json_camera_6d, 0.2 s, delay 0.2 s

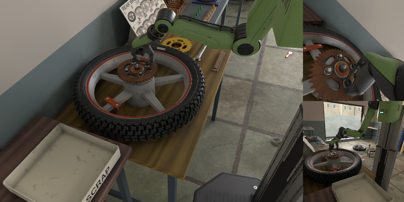R -34 -170 1036, 10 64 76, -91 -25 33, 31, tips 16 12 125, 15 73 125, 6 43 74, -10 40 66. Base. Camera 777, -6 -71 -70
{"arm": {"position": [-0.034, -0.170, 1.036], "rotation": [-0.402, 0.729, -0.554, -0.910, -0.251, 0.330], "gripper": 0.031, "thumb": [0.016, 0.012, 0.125], "index": [0.015, 0.073, 0.125], "middle": [0.006, 0.043, 0.074], "ring": [-0.010, 0.040, 0.066]}, "base": [0.000, 0.000, 0.000]}

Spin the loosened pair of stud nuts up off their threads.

{"arm": {"position": [-0.053, -0.173, 1.042], "rotation": [-0.401, 0.730, -0.553, -0.910, -0.251, 0.329], "gripper": 0.033, "thumb": [0.015, 0.014, 0.125], "index": [0.014, 0.081, 0.125], "middle": [0.006, 0.043, 0.074], "ring": [-0.010, 0.040, 0.066]}, "base": [0.000, 0.000, 0.000]}
